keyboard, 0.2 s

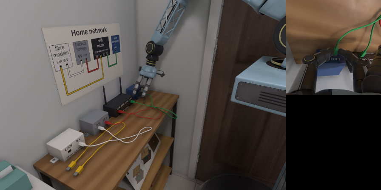R -2 436 982, -25 96 -10, -28 -17 -94, 10, tips 0 -9 175, 30 126 155, 0 24 179, -30 112 165. Camera 483, -1 43 90, 100 2 0

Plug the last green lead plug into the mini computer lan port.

> d1 x10
